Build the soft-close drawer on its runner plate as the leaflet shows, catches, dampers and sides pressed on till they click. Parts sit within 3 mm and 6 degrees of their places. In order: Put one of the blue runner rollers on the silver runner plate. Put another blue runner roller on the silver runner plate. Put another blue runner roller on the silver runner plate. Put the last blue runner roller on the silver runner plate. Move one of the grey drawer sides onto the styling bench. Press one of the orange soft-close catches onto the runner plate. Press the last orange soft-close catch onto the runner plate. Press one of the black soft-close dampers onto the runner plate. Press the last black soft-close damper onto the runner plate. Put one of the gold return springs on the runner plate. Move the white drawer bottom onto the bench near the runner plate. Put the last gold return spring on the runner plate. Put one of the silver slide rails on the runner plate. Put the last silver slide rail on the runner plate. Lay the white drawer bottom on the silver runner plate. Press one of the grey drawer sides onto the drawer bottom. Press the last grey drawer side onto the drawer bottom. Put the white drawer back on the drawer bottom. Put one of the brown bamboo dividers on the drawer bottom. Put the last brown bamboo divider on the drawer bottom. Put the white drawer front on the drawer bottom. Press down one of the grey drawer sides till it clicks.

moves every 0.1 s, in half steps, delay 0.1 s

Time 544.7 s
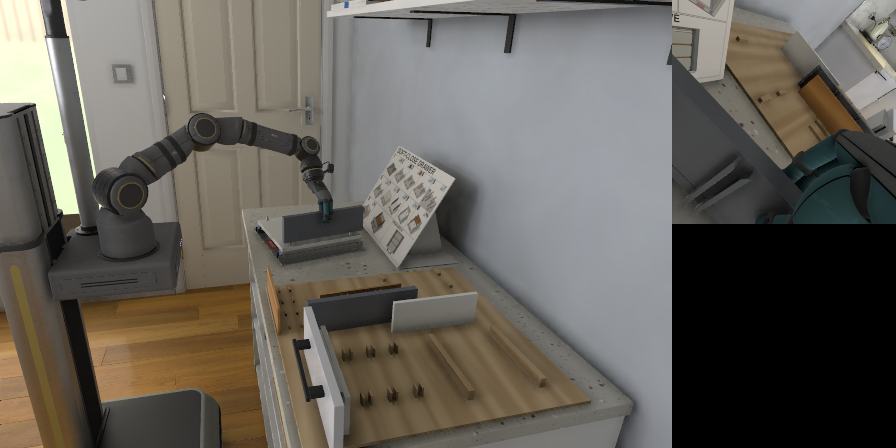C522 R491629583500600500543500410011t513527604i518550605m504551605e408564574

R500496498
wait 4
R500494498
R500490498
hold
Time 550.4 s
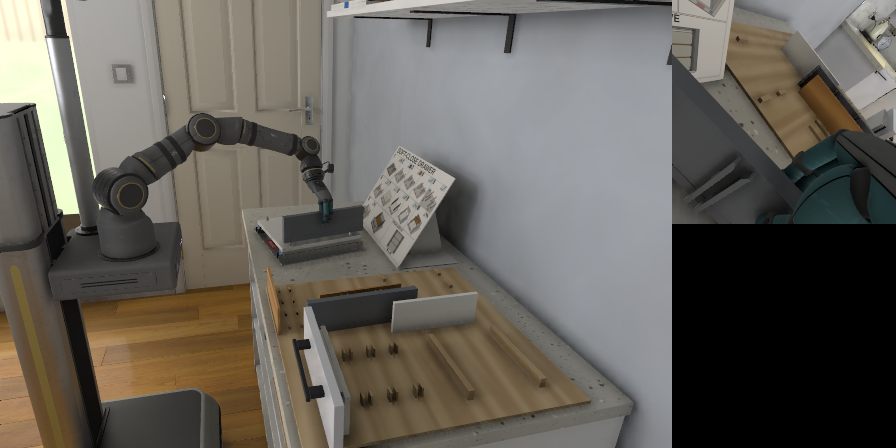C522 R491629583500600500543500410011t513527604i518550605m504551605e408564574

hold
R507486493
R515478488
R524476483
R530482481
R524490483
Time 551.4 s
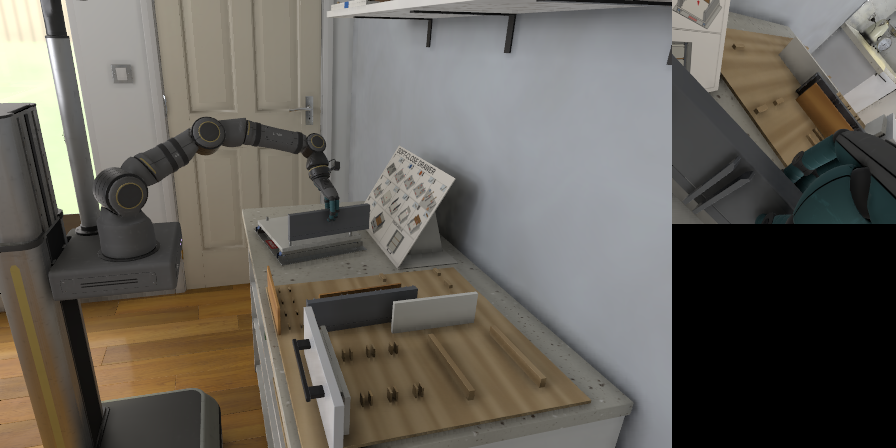C522 R496626581500600500543501410011t513527604i518550605m504551605e411566571

R492498501500498498500
R482500504
R471502507
R465504510498498498500
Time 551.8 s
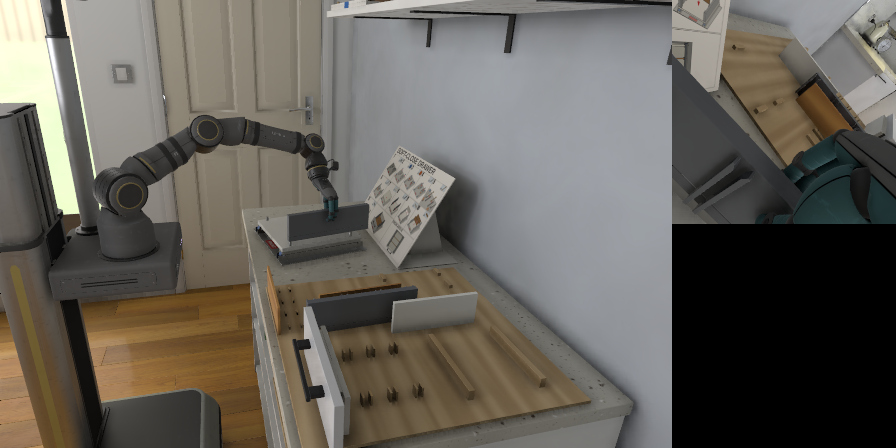C522 R494626581500600500544500410011t513527604i518550605m504551605e410565572

R469504508
R474506505
hold
hold
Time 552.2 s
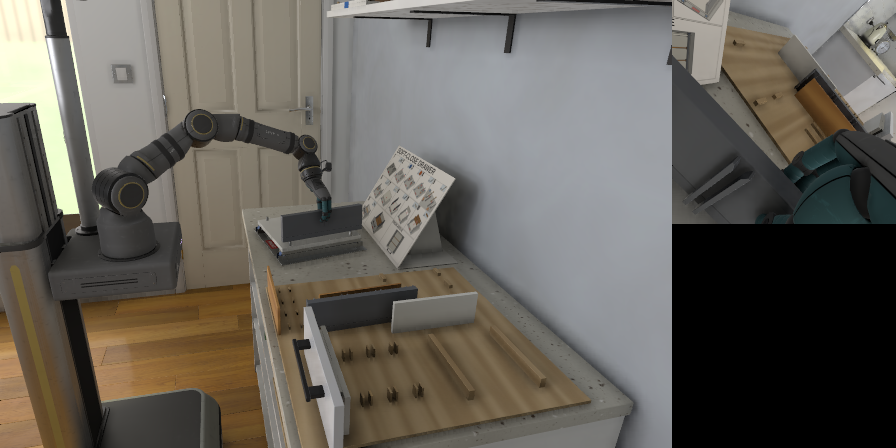C522 R490627582501600499544499410011t513527604i518550605m504551605e406562574

hold
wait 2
R500498500502500502500
R500500500
hold
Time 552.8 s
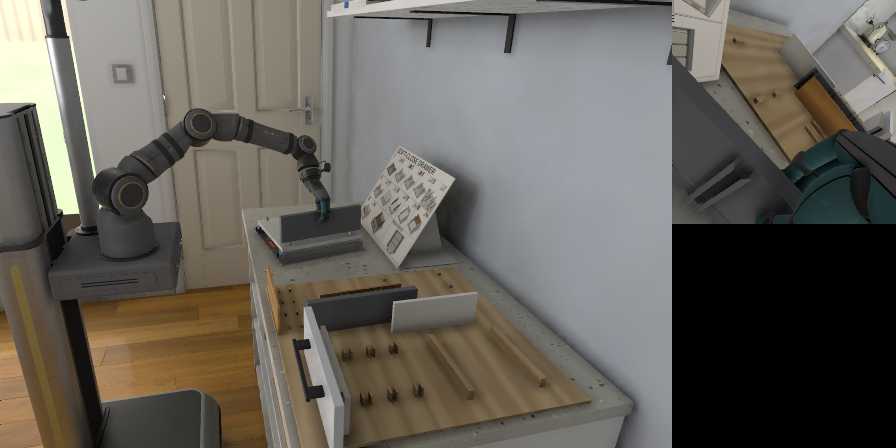C522 R489628582501600500544499410011t513527604i518550605m504551605e405561574

R500502498
hold
R500502498
hold
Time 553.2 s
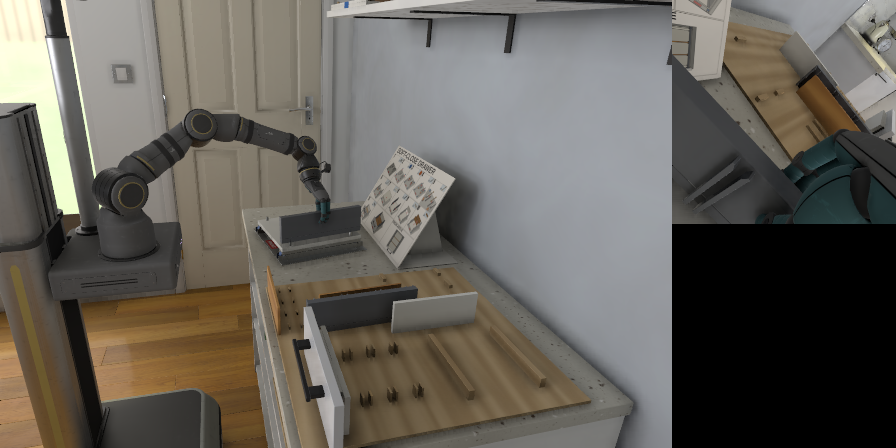C522 R489628582500600500544500410011t513527604i518550605m504551605e405561574

R500502498
R500502498
R500504498
R500506498
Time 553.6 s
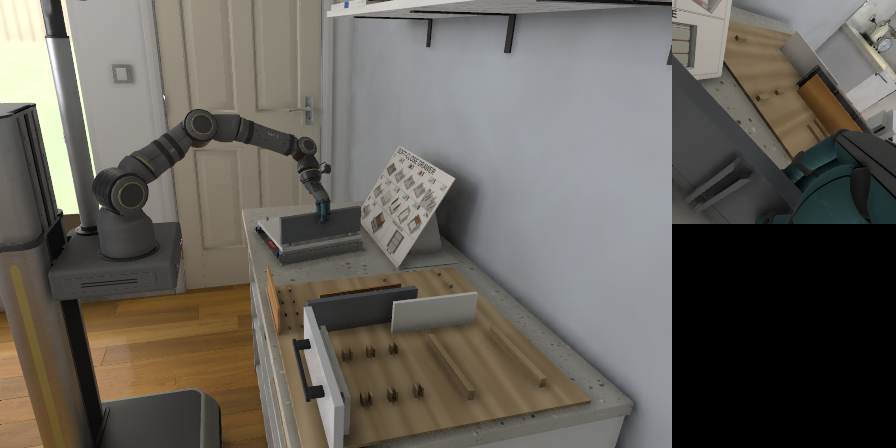C522 R489629582500600500544500410011t513527604i518550605m504551605e406562574

R500508498
hold
hold
hold
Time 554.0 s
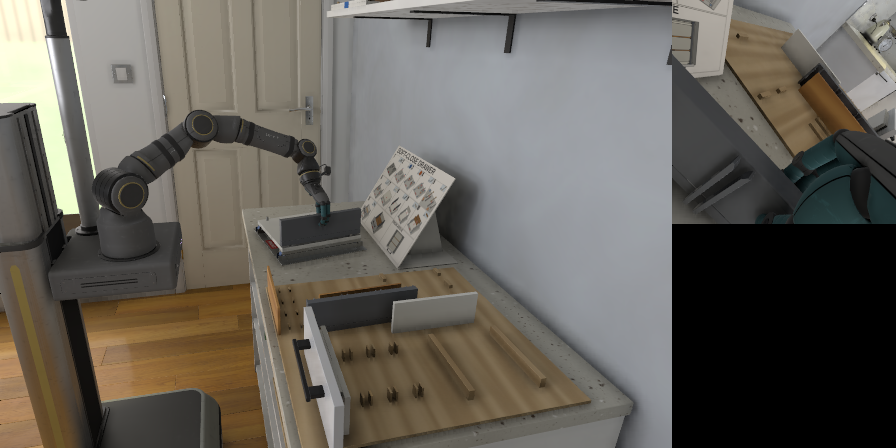C522 R489631582500600500544500410011t513527604i518550605m504551605e406562574

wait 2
R500500498
R500504498
R500506498
R500508500
R500508500
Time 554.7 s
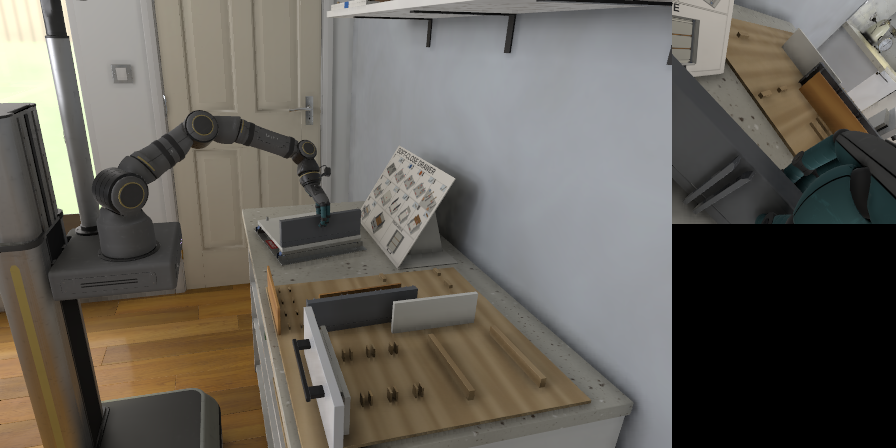C522 R489631582500600500544500410011t513527604i518550605m504551605e406562574

R500512500
R500514498
R500516498
hold
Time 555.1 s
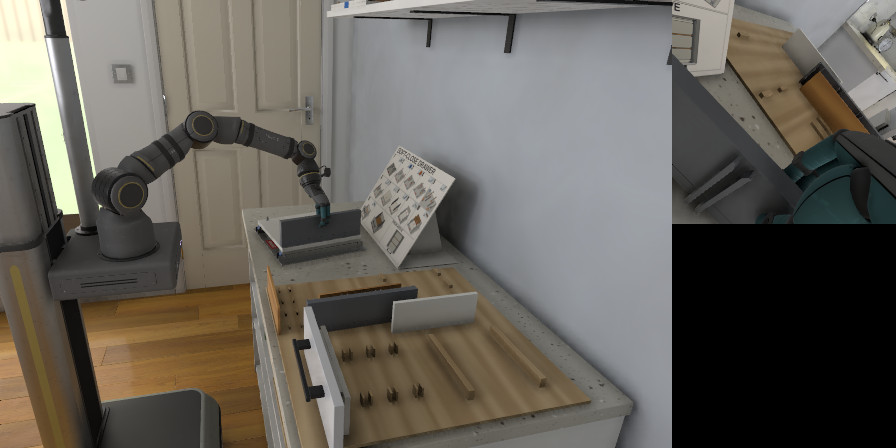C522 R489632582501600500544500410011t513527604i518550605m504550605e406563574

hold
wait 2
R500506500500500502500t501509498i499495498m500497499
R500500500t500501500i500499500m500499500
Rt500499500i500501500m500501500
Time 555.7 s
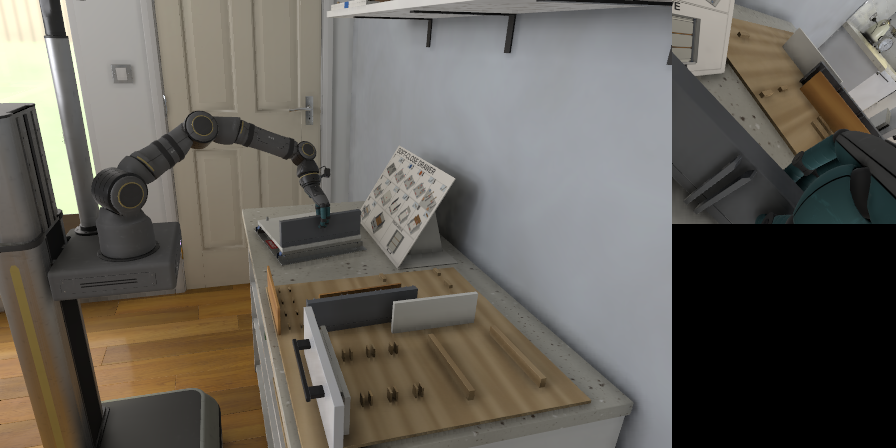C522 R489632582501600500544500410011t513527604i518550605m504550605e406563574

R500496498t500498500i500502500m500502500
R500482498t500498500i500502500m500503500
R500460498t500498500i500503500m500503500
R500436498t500496500i500505500m500505500
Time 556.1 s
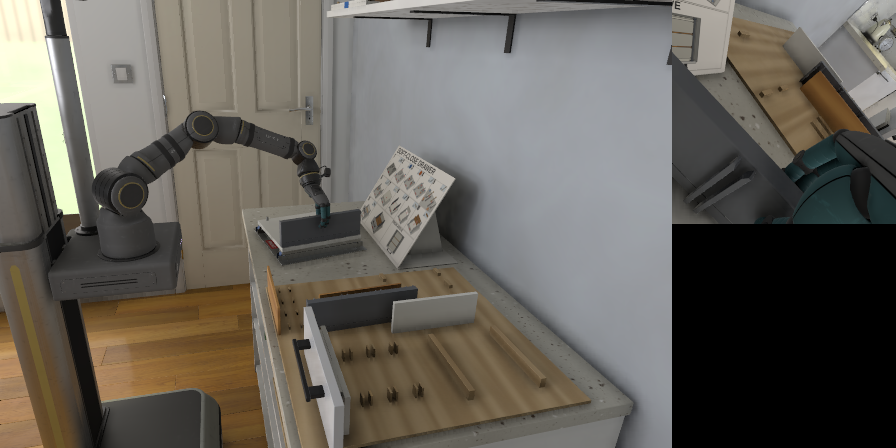C522 R489632582500600500544500410016t513524605i518552605m504553605e406563574

R500422498t500497500
R500436500
hold
hold
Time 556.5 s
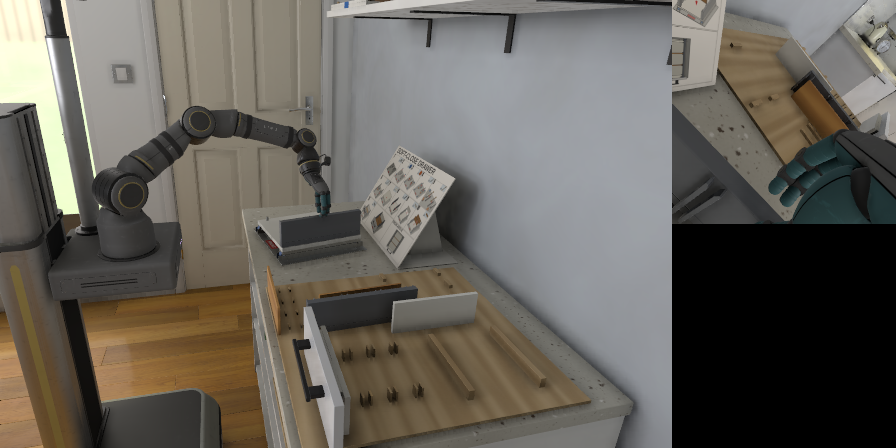C522 R489621583500600500544500410023t513521605i518557605m504557605e405559573

R502494498
hold
hold
R501488476500494498500t500498500i500502500m500502500
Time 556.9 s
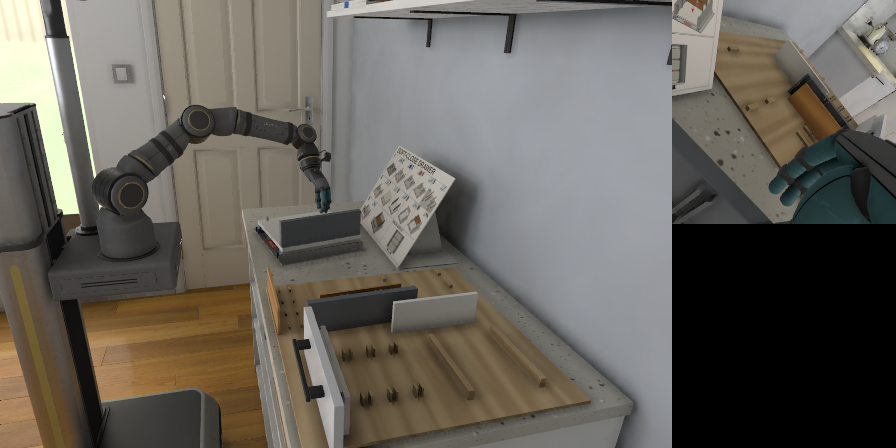C522 R489619583500600500544500410024t513521604i518557605m504557605e405559572

R502476449498488496500t500497500i500503500m500503500
R504474413493474495500
R503478383487462491500
R503488361483448488500
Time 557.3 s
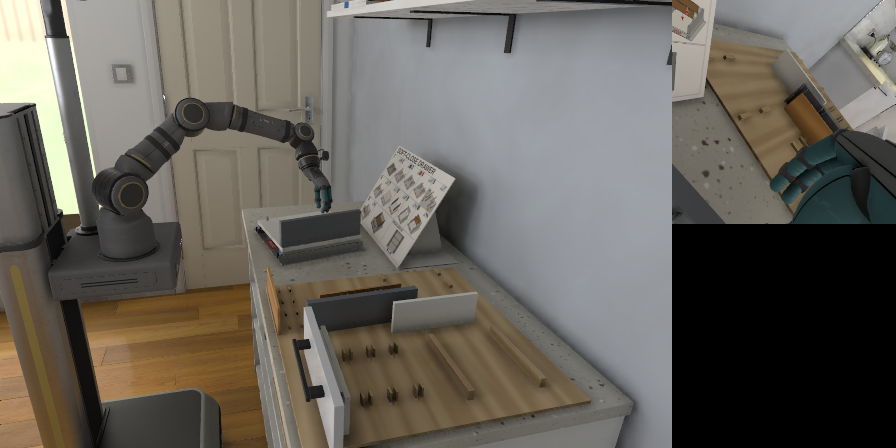C522 R490617575502600498551498414029t513519604i518560605m504560605e402554570

R501494349480438486500
R499498347478430484500
R499502351476428485500
R498504359476426485500
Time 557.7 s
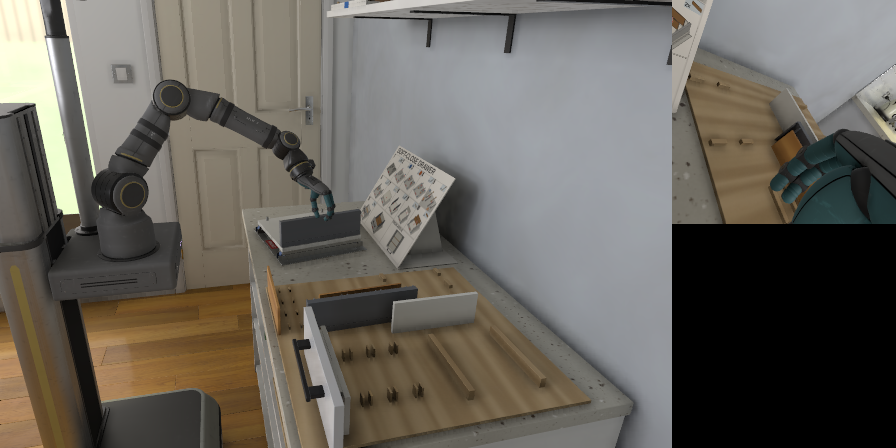C522 R491615551512599490575484436030t513518604i518560605m504560605e394542562

R499506363478426484500
R497508365478426486500
R495506364480426486500e531550563
R497502362478426486500e566564549
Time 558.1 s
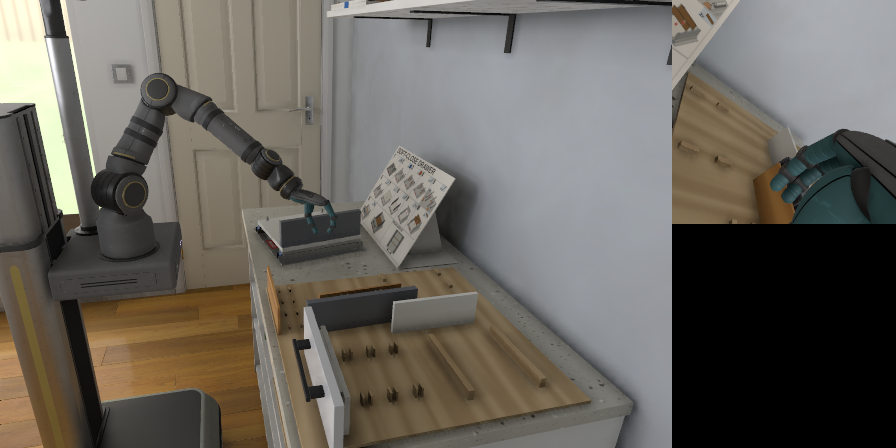C522 R491616529525595484591471472030t513518604i518560605m504560605e390538559

R500494355478426484500e595562503
R501498349478428482500e615556453
R501506347480434482500e623554412
R500522357484444484500e615554393
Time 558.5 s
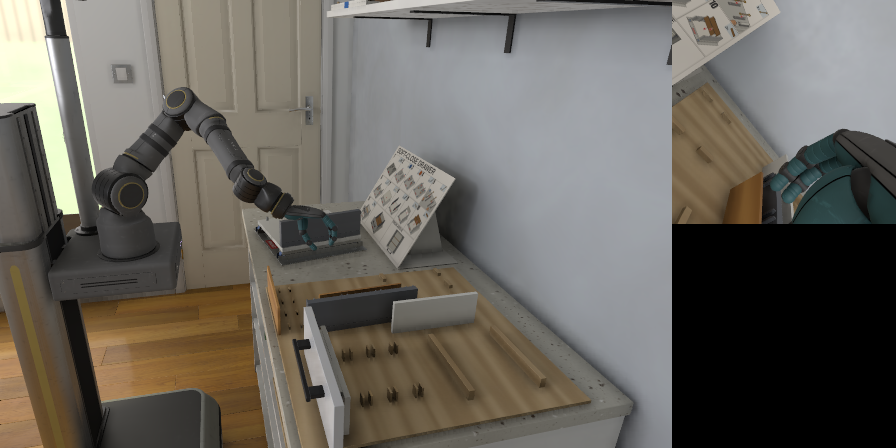C522 R492616507538591486592464512030t513518604i518560605m504560605e402547562

R500536377489454487500e599556392
R500548413493470493500
R498554446
R499542474
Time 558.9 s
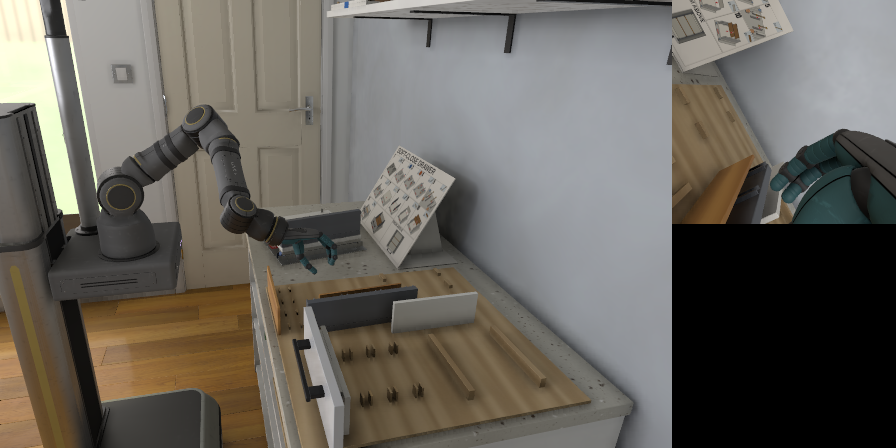C522 R492621489546588489584460536030t513518604i518560605m504560605e418555547

R499526490500498498500
hold
hold
hold
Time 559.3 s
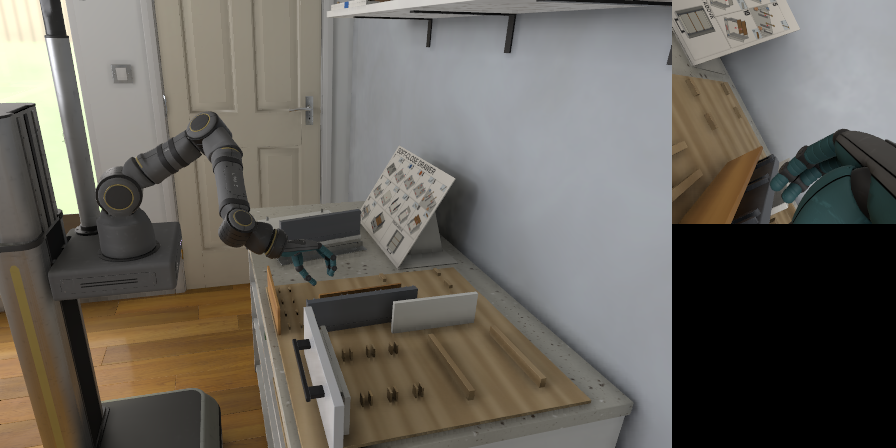C522 R492626487547588490583459537030t513518604i518560605m504560605e421559543

hold
hold
hold
R502500502
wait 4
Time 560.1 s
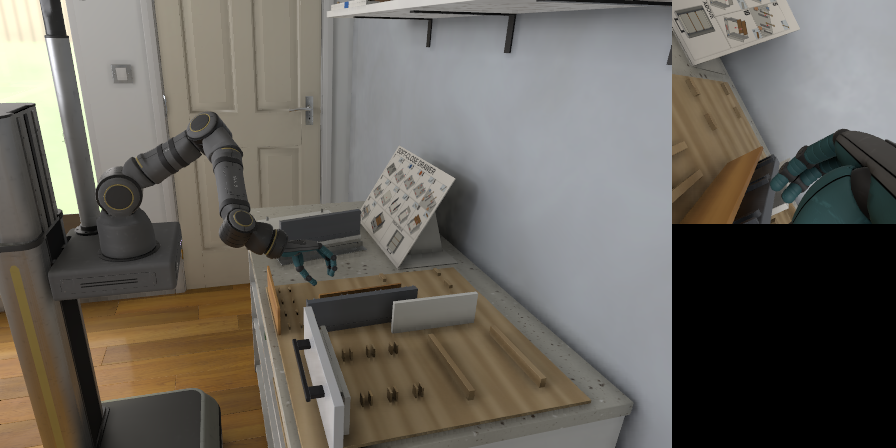C522 R492626488547588490583459537030t513518604i518560605m504560605e421559543

R500522498
R500544498500498500500
R500558498
R500556500
R500538500
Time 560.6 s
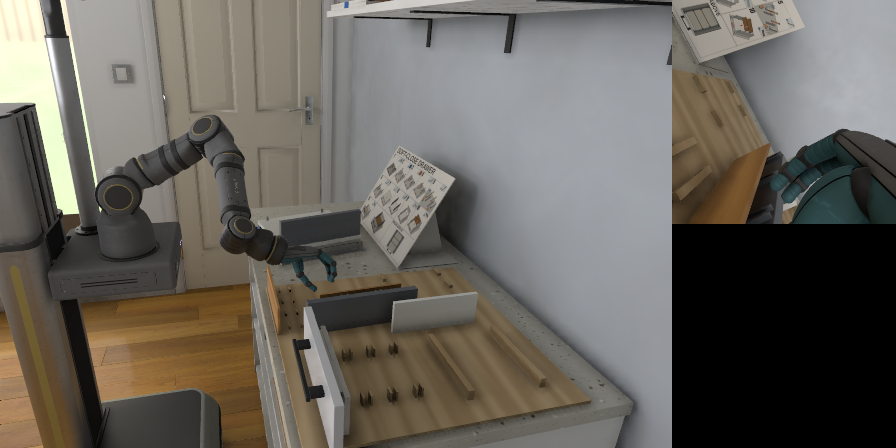C522 R492631487547588490583459538030t513518604i518560605m504560605e423561542

R502522500
R510508503
R521502506e505512506
R531500511
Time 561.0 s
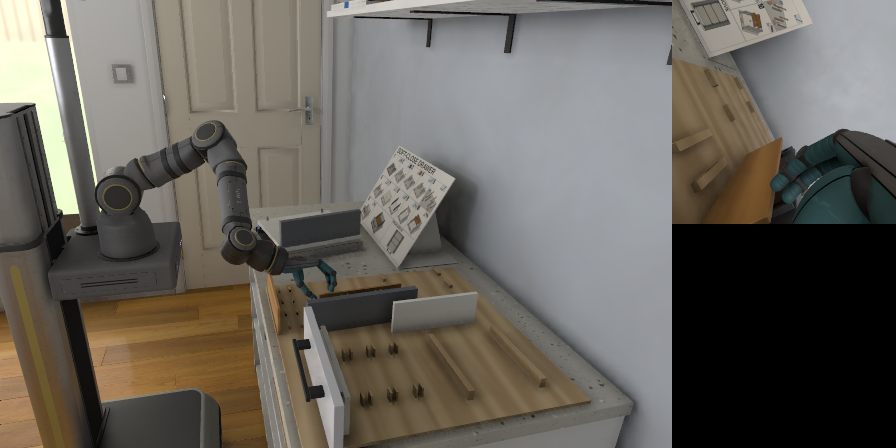C522 R492636487547588490583459538030t513518604i518560605m504560605e424564541

R536500512
R540500512
R540500512
R540498512
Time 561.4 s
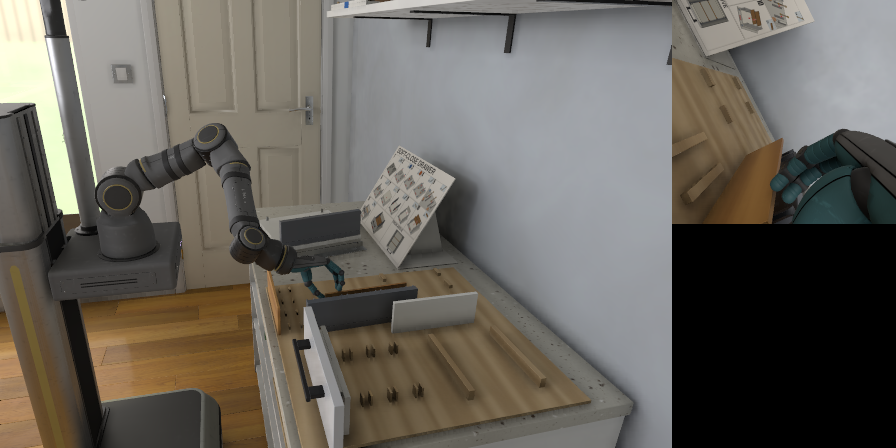C522 R497636489547588491583459538030t513518604i518560605m504560605e425566542

R540498514
R540500514
R542500513
R542500513
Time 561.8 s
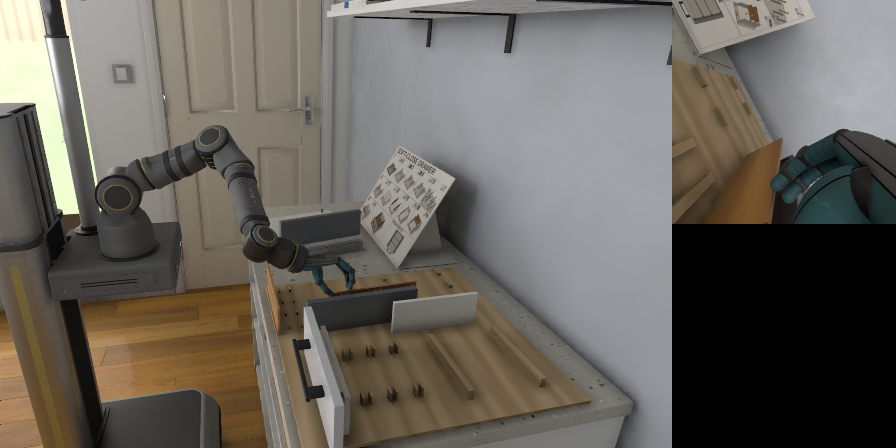C522 R503636491547588491583459538030t513518604i518560605m504560605e426567542

R540498514
R540498512
R540498512
R540500512e508520499
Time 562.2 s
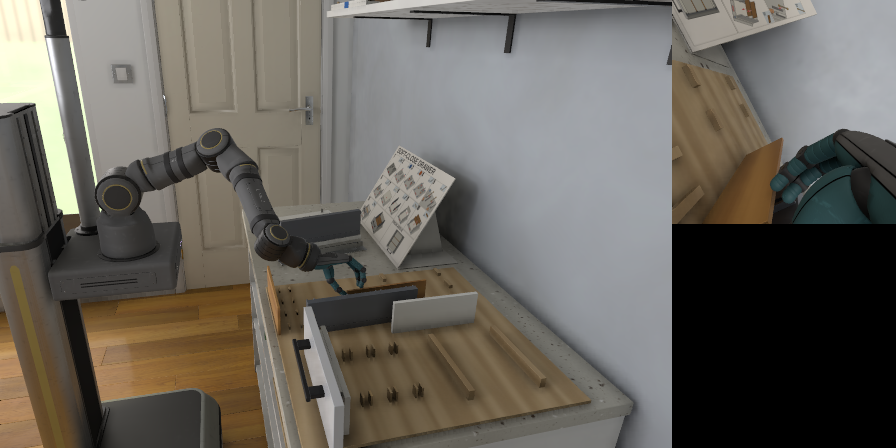C522 R510636493547588490583459538030t513518605i518560605m504560605e426569541

R540500514
R540500514
R540498514
R538498512
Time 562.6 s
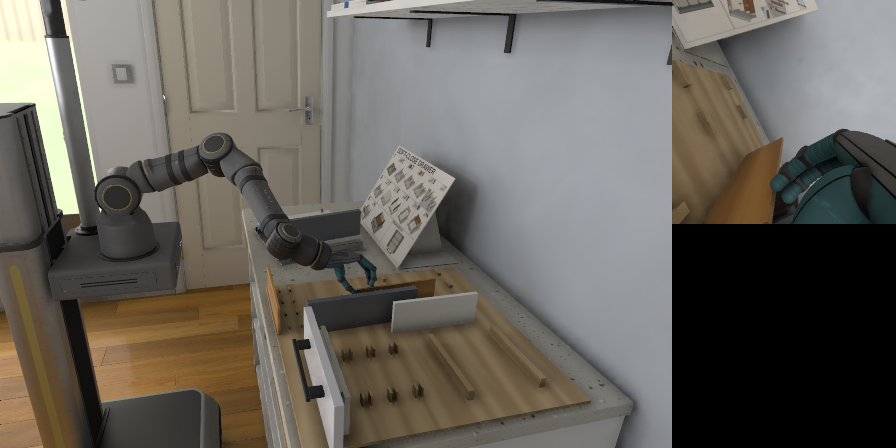C522 R516636495547588491583459538030t513518604i518560605m504560605e427572541

R533500510
R519500506
R504498502
hold
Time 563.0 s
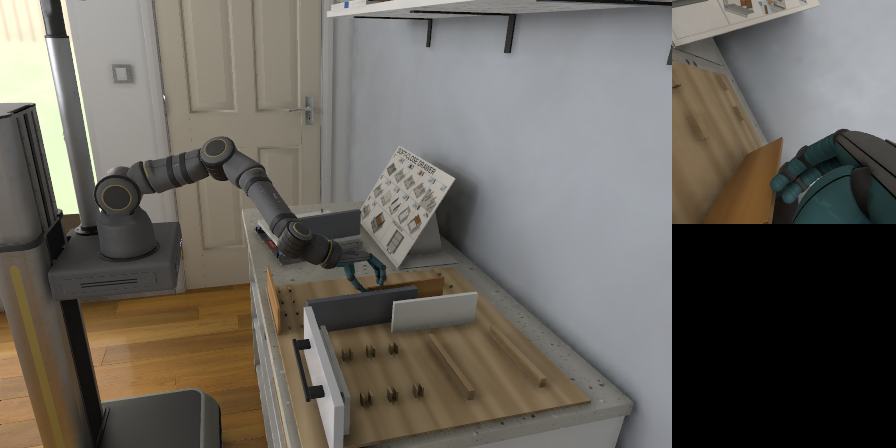C522 R521636497547588491583459538030t513518604i518560605m504560605e428574540

R496498498
hold
hold
hold
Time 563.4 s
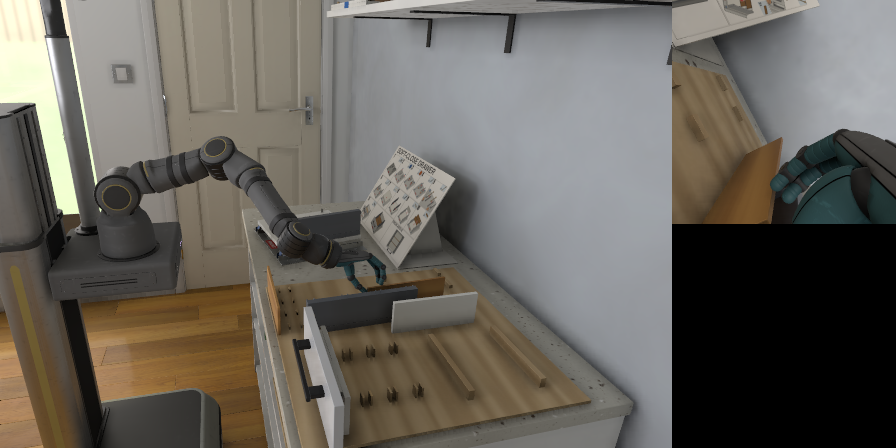C522 R521636496547588490583459538030t513518604i518560605m504560605e428573540

R500486500
R500472500
R500454500
R500446500
R500456498
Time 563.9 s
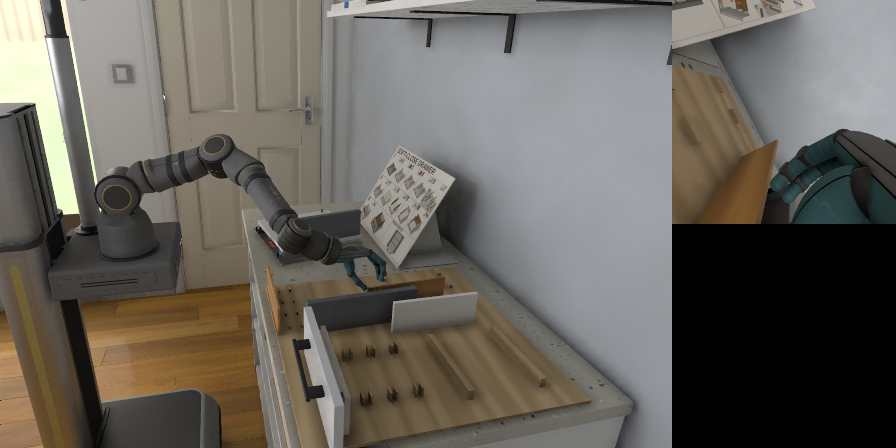C522 R521632496547588490583459538030t513518604i518560605m504560605e428572540

hold
R500488498
hold
R500498500
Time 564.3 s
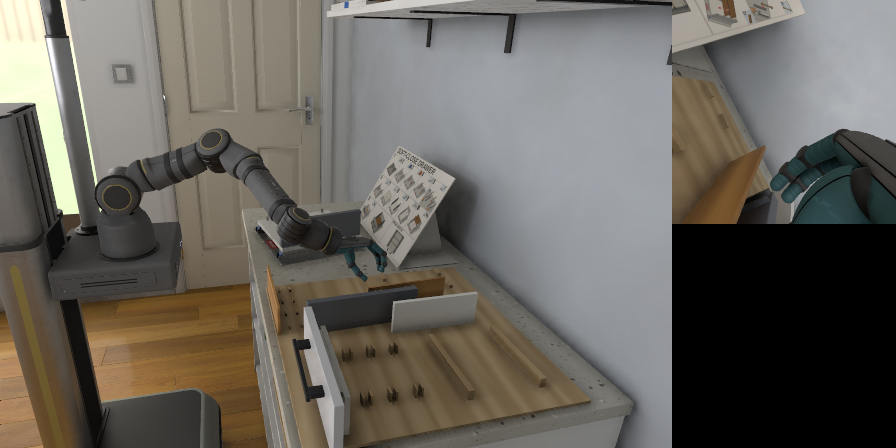C522 R521627496547588490583459538030t513518604i518560605m504560605e426569540

hold
hold
Re497488488
Re489468471
Re483454454
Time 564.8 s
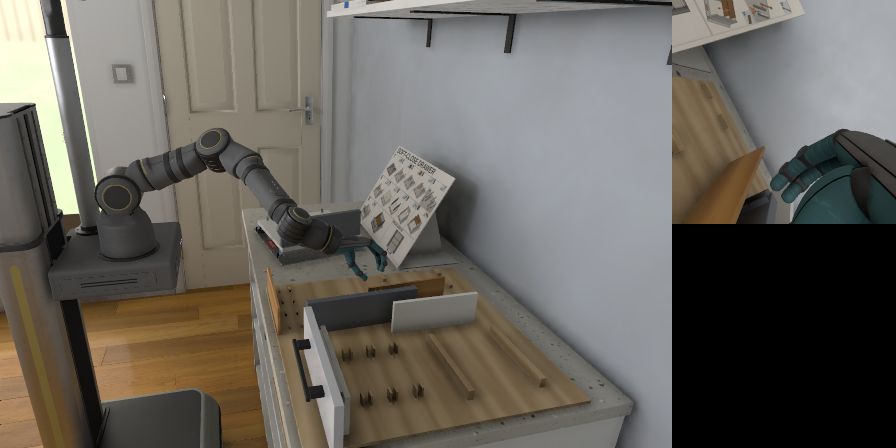C522 R521627496547588490583459538030t513518604i518560605m504560605e426568540

R500498500e480450444
Re477454440
Re477460440
Re475466438
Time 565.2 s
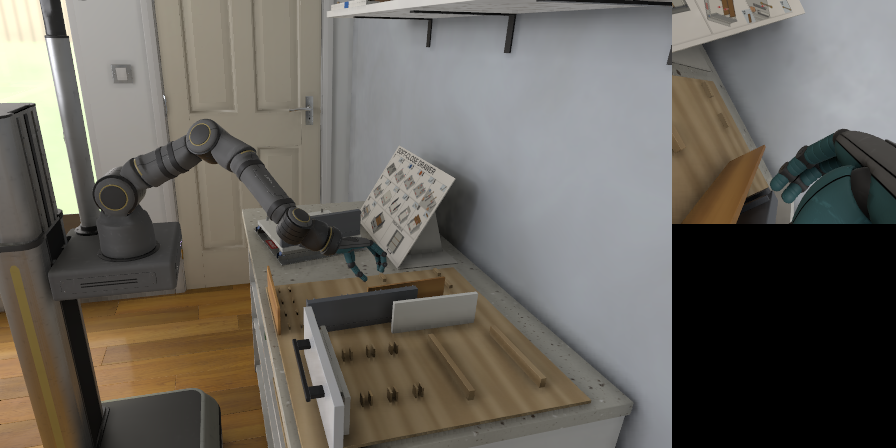C522 R521627496547588490583459537030t513518604i518560605m504560605e424561533

R500496498502506502500t500501500i500499500m500499500e477470452
R497496494507520505500e481474474
R495496489511536507500
R494498485515552510500
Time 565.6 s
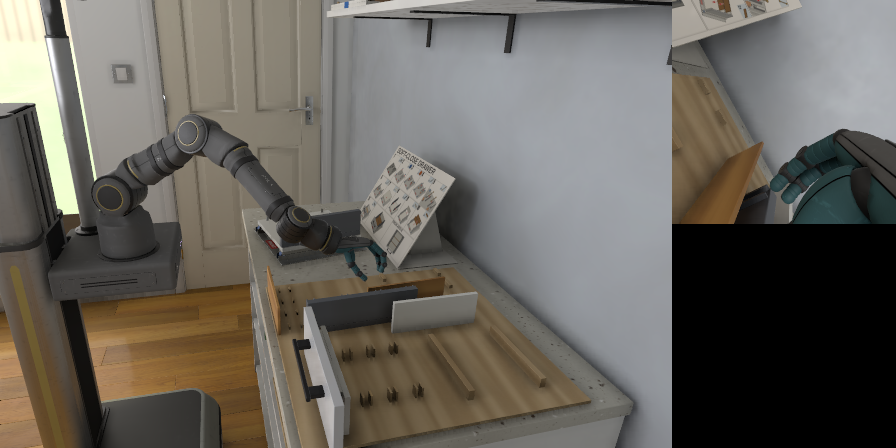C522 R521627496546588489586460532028t513519604i518559605m504560605e420557525

R494498483519566512500
R494498483522574514500
R494498483524578515500
R494500483524580515500
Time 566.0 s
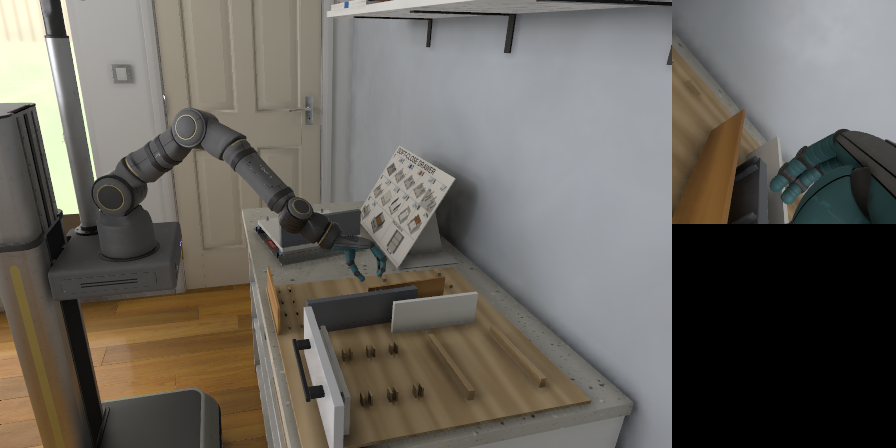C522 R519627493536592485593464498028t513519605i518559605m504559605e418553527

R496498482524580515500
R496498482522580516500
R496500482522580516500
R494502483524580515500
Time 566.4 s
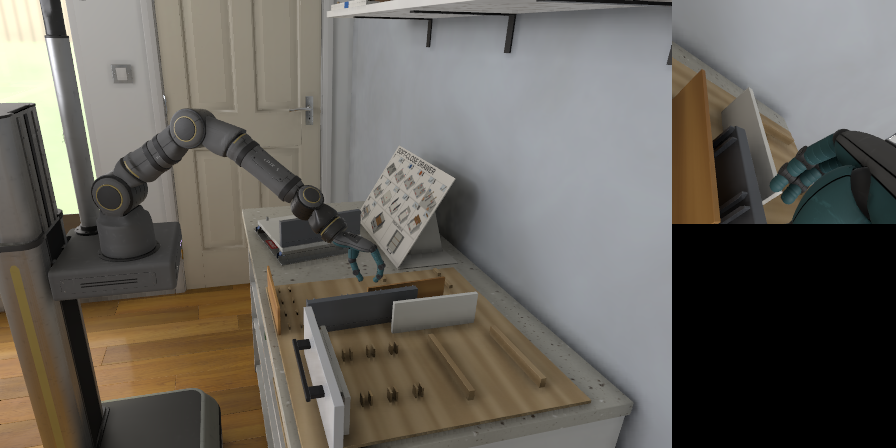C522 R518627490521596485585474455028t513519605i518559605m504559605e417552526

R494502483524580515500
R494504481524578515500
R494504481522576516500
R494506481520570514500
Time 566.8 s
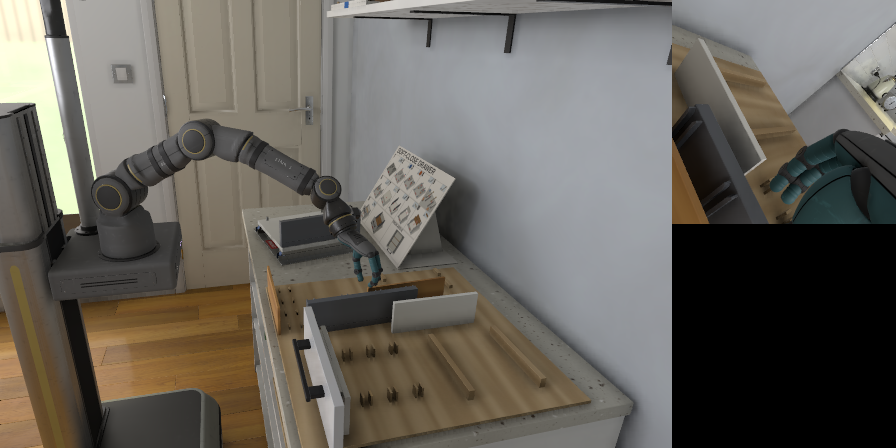C522 R517627487509599491560488421028t513519605i518559605m504559605e421558525

R492512483517558512500
R492518487513544509500
R493520489509530507500
R495514494504516504500
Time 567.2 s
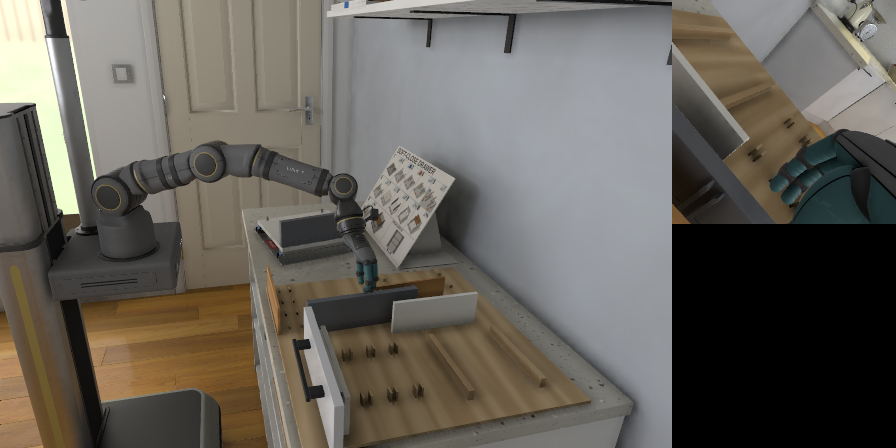C522 R516629485501600499534499406028t513519605i518559605m504559605e427571523

hold
hold
hold
R500524500
R500546500500502500500
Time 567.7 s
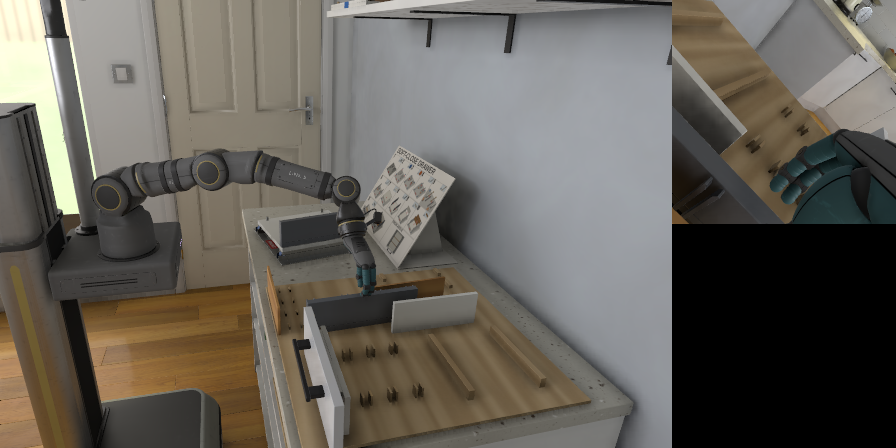C522 R516631484500600500529500404028t513519605i518559605m504559605e429575522

R500558500
R500556500
R502538500
hold
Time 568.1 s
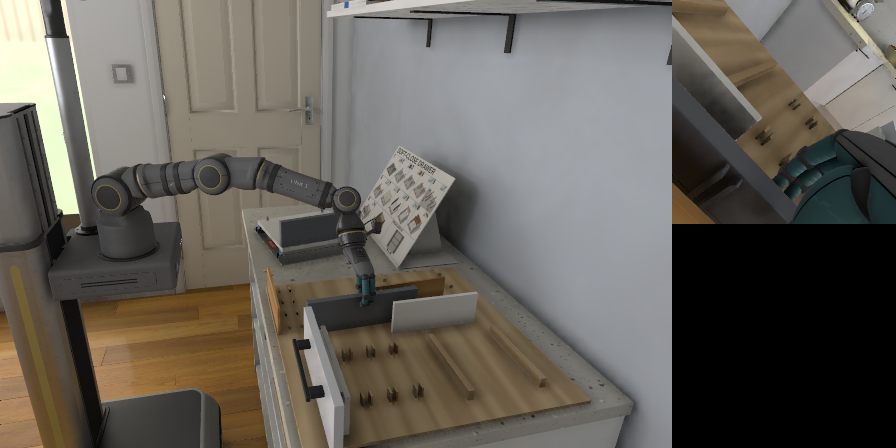C522 R516638484500600500528500404028t513519605i518559605m504559605e429579522

hold
hold
hold
hold
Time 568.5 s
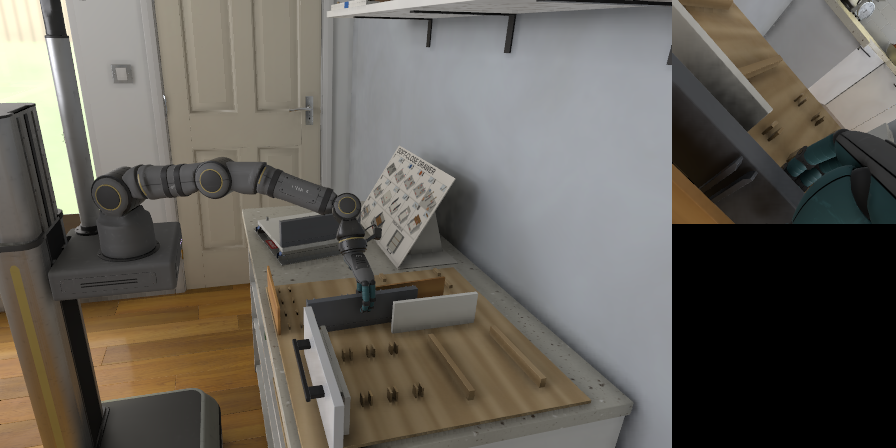C522 R516641484500600500528500404028t513519605i518559605m504559605e430580522

Rt500505500i500495500m500495500
hold
Rt500505500i500495500m500495500
Rt500504500i500494500m500495500
Rt500504500i500495500m500495500
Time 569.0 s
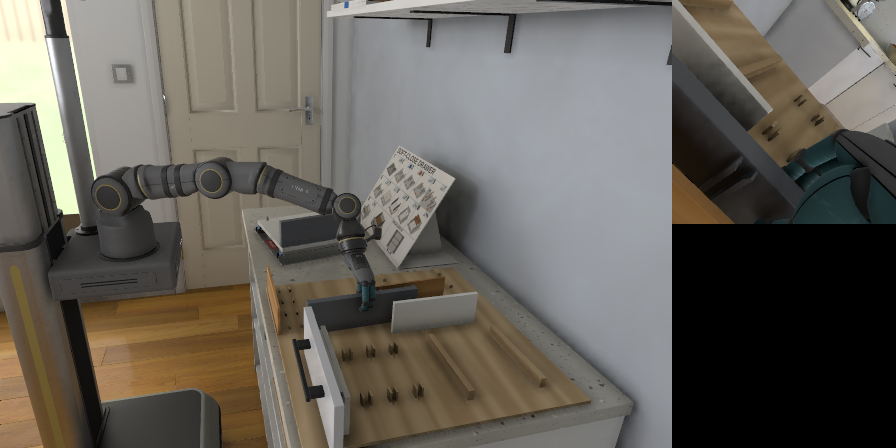C522 R516641484500600500528500404018t513524605i518554605m504555605e430580522

Rt500504500i500494500m500495500
Rt500505500i500500499m500501500
Rt500506498i499495498m500498499
R498500500t501512496i499491497m500496498
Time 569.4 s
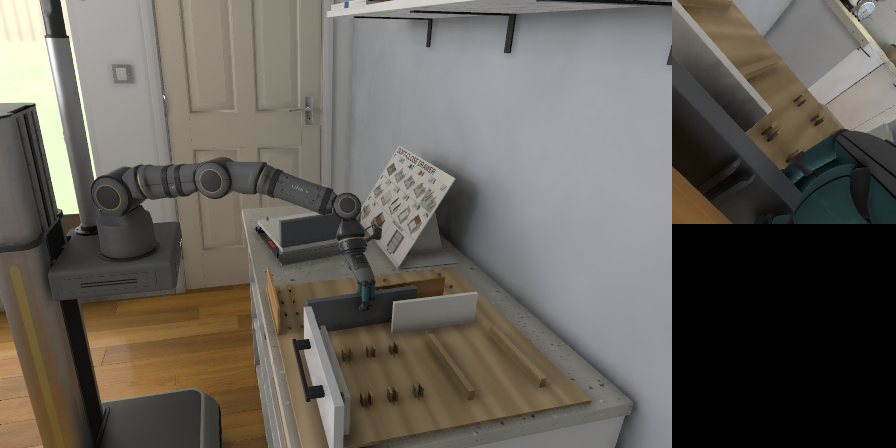C522 R516641484500600500528500404014t513526605i518552606m504552606e430580522

Rt502516494i499486496m500492497
R498490500m500493497
R500474500t501516494i499487495m500493497
R500456500
